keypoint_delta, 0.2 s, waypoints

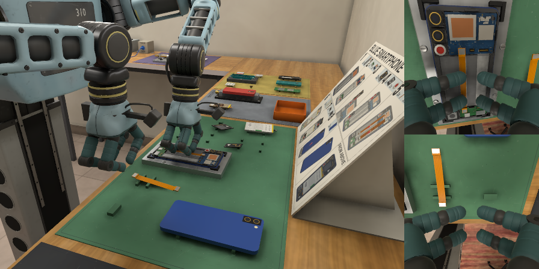R -151 284 454, 0 100 0, -31 0 -95, 12, tips 19 -14 109, 19 14 109, -19 14 109, -19 -14 109. L -41 333 596, -5 99 -15, -31 -15 -94, 12, tips 19 14 109, 19 -14 109, -19 -14 109, -19 14 109. Base. Camera 349, 1 42 91, 100 -2 0

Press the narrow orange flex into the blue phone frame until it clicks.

R501500499499500504496500495t500500500i500500500m500500500r500500500 L500507499501502505498500497t500500499i500500500m500500500r500500500 B500500500
